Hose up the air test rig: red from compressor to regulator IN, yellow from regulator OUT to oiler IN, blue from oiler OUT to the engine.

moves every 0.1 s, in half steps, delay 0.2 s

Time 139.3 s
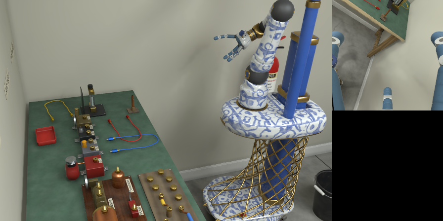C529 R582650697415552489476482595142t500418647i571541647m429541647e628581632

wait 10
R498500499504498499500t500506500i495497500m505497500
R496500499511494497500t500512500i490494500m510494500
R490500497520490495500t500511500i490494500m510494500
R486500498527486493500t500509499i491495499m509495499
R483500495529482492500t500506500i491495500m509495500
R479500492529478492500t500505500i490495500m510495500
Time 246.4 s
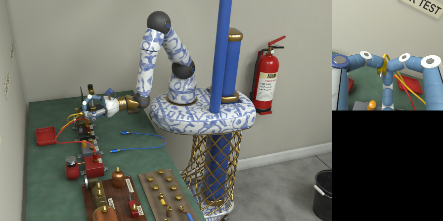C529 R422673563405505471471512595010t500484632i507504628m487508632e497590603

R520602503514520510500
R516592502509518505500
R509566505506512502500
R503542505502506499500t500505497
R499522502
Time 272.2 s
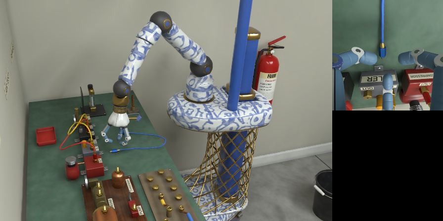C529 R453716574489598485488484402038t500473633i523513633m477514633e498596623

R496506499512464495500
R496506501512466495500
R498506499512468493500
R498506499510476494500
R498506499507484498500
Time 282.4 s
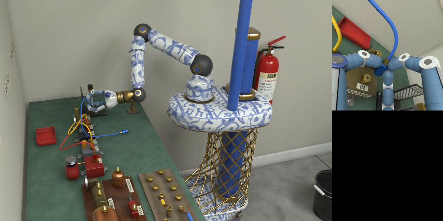C529 R411694625401512491487470595011t500482632i507505632m489508630e476626687

R478530513473520513500
R483530508481514509500
R489528503490508506500t500507496i497493496
R493518502e495532495
R498506499498502501500
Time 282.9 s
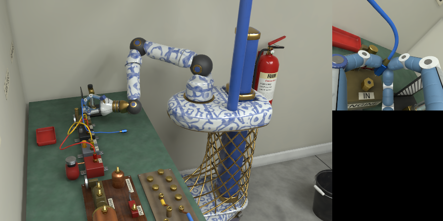C529 R405701629400502505505491599011t500482632i507505632m489507630e471644686

Rt500506496
hold
R499500502501500498500
R499502504496500491500
R499506504492500485500
R501510502491500489500
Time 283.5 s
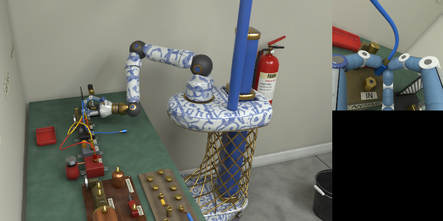C529 R405703629400501507507492599010t500482632i507505632m489508630e470648686

R502512501495500495500
R500512500
R500510500
R500508500
R500508500
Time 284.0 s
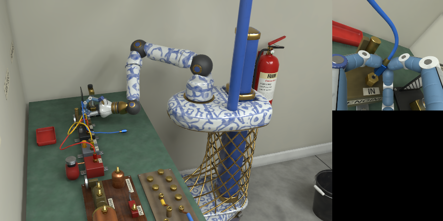C529 R405705630401509507506496600010t500482632i507505632m489508630e471647688

R500506500
R500508500
hold
hold
hold
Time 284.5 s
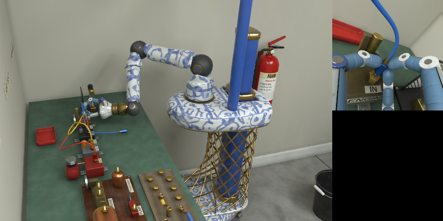C529 R405707630401509507506497600011t500482632i507504632m489507630e471649687

R500506500501500498500t500512493i488489488m507493494
R500506500502500494500t500519486i480485477m516488485
R500510500500500492500t500523482i475483469m520485478
R500512500500500492500i476483470m517485480
R502516501500500492500t500524482i475482470m516484482
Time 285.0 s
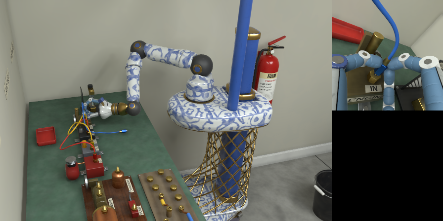C529 R405707630401511507506496600007t500483631i507504631m494508628e471648688

R502518501500500492500i475482471m515484482
R502520501500500492500
R501522502500500492500t500523482i473485469m517485478
R501524502501500490500
R499520502500500492500
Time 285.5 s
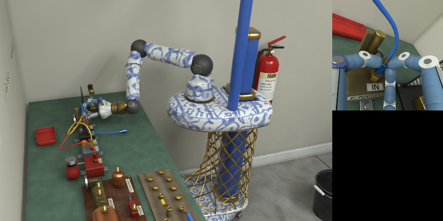C529 R405709630402516507506497600007t500483632i508503632m497507629e471647688

hold
hold
R499514502
R500508500
R500502500
R498498499
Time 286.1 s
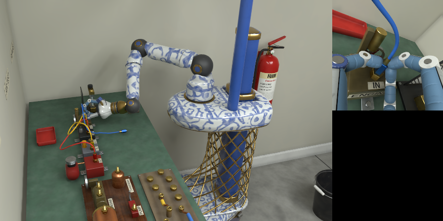C529 R405709630402519507506497600007t500483632i508504632m497508629e472646689

R498496499t500523482
hold
Rt500521484i475485472m515485479
Rt500522483i475485471m516485478
Rt500518487i479487478m514488483
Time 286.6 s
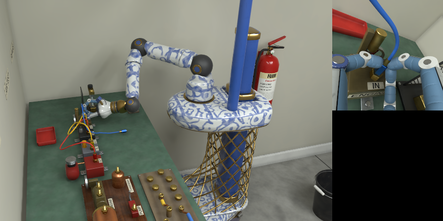C529 R405709630402521507506497600006t500484632i506504632m496508629e472645689

Rt500506496i492495494m505495495
Rt500499500i500499500m500500501
Rt500499500i501500500m499500500
Rt500498500i502500500m498501500
Rt500498500i503500500
Rt500495500i507503500m493503500
Rt500494500i511505500m491502501
Rt500497500i511505500m491501502
Rt500501500i505502500m494499502
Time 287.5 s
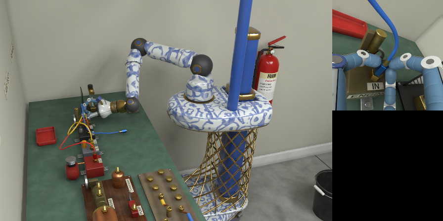C529 R405709630402521507506496600012t500480632i508506632m494510630e472645689

Rt500504500m495499502
Rm494499502
R500500500m493499502
R500498500m493499503
R502498501m493499503
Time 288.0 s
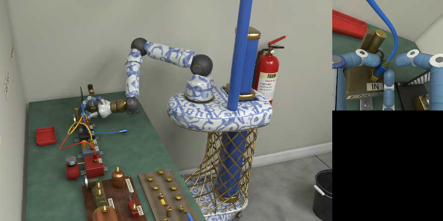C529 R404708630402521507506496600023t500479632i518510632m487511631e472645689

R502498501m494499502
R504496499i500500501m494500502
R507494498m495500501
R513490499t500497500i502501500m494502500
R519484499t500496501i503502500
